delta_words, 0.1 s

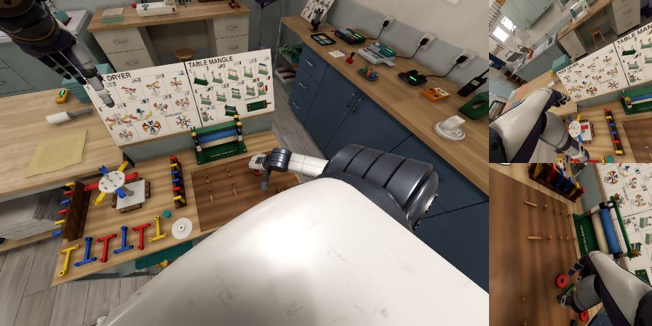R 74 673 382, 25 96 16, -86 14 50, 25, tips 15 20 124, 15 75 126, 6 43 74, -10 40 66, -22 39 60. L -317 214 334, 0 100 0, 63 0 -78, 96, tips 15 12 123, 21 -106 124, 4 -106 125, -13 -107 122, -28 -104 102. Base. Head -39 57. Camera 782, 0 84 54, 100 0 0

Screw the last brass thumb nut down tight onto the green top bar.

R right 15 down 9 near 8 tipaway 4 cw 8 tipright 4 close 4t500499500i500497500m499500500r499500500l501500500 L right 0 B500500500 E500500
